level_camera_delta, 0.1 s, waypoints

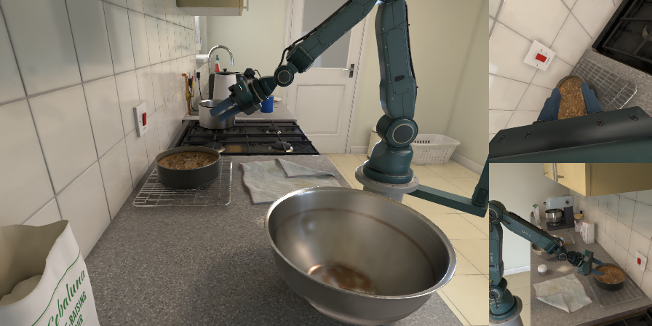R -77 196 839, -85 52 9, 41 53 74, 38. Camera 376, 0 39 92, 100 0 0

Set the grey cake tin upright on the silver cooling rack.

done
